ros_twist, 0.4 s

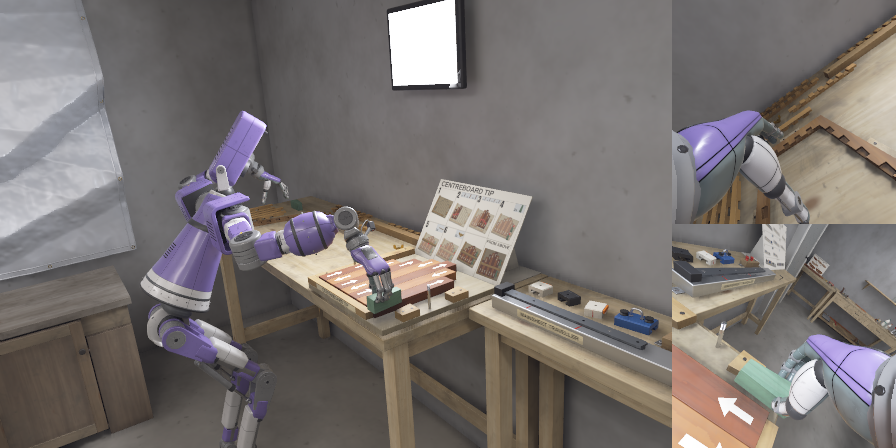R 275 -747 95, 1 0 -100, 8 -100 0, 28, tips 14 26 124, 22 68 125, 4 69 125, -12 70 122. L 438 343 152, 0 0 -100, -100 0 0, 96, tips 15 12 123, 21 -106 124, 4 -106 125, -13 -107 122. Base. Camera -442 -1888 703, 45 85 -28, 87 -49 -10

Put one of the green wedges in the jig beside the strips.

right_twist: {linear: {x: -0.002, y: -0.002, z: -0.021}, angular: {x: 0.01, y: -0.01, z: 0.04}}
right_gripper: {position: 0.012}
right_thumb: {thumb_x: 0.000, thumb_y: 0.000, thumb_z: 0.000}
right_index: {index_x: 0.000, index_y: 0.000, index_z: 0.000}
right_middle: {middle_x: 0.000, middle_y: 0.000, middle_z: 0.000}
right_ring: {ring_x: 0.000, ring_y: 0.000, ring_z: 0.000}
left_twist: {linear: {x: 0.000, y: 0.000, z: 0.000}, angular: {x: 0.00, y: 0.00, z: 0.00}}
left_gripper: {position: 0.096}
left_thumb: {thumb_x: 0.000, thumb_y: 0.000, thumb_z: 0.000}
left_index: {index_x: 0.000, index_y: 0.000, index_z: 0.000}
left_middle: {middle_x: 0.000, middle_y: 0.000, middle_z: 0.000}
left_ring: {ring_x: 0.000, ring_y: 0.000, ring_z: 0.000}
cmd_vel: {linear: {x: 0.000, y: 0.000}, angular: {z: 0.000}}
